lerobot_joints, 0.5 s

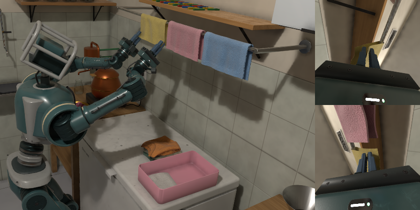R joints 118 13 -108 85 -20 -82 22, 604 -22 575, 69 -5 72, 72 -1 -69, 6. L joints 102 44 -86 100 -36 -60 17, 601 196 580, 69 0 72, -72 0 69, 10. Torso joints 394. Base. Camera -289 -1384 927, 51 77 -39, 85 -52 8
{"right_j1.pos": 117.8, "right_j2.pos": 12.7, "right_j3.pos": -107.7, "right_j4.pos": 85.3, "right_j5.pos": -20.4, "right_j6.pos": -82.2, "right_j7.pos": 22.1, "right_grip.pos": 5, "left_j1.pos": 102.4, "left_j2.pos": 44.4, "left_j3.pos": -86.1, "left_j4.pos": 100.1, "left_j5.pos": -36.3, "left_j6.pos": -59.8, "left_j7.pos": 17.3, "left_grip.pos": 10, "t1.pos": 393.8, "forward.pos": 0.0, "left.pos": 0.0, "turn_left.pos": 0.0}

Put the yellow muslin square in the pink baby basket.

{"right_j1.pos": 118.1, "right_j2.pos": 12.8, "right_j3.pos": -107.4, "right_j4.pos": 85.6, "right_j5.pos": -20.3, "right_j6.pos": -82.2, "right_j7.pos": 21.8, "right_grip.pos": 0, "left_j1.pos": 102.7, "left_j2.pos": 44.4, "left_j3.pos": -85.9, "left_j4.pos": 100.2, "left_j5.pos": -35.9, "left_j6.pos": -59.7, "left_j7.pos": 16.9, "left_grip.pos": 0, "t1.pos": 393.8, "forward.pos": 0.0, "left.pos": -0.1, "turn_left.pos": 0.0}
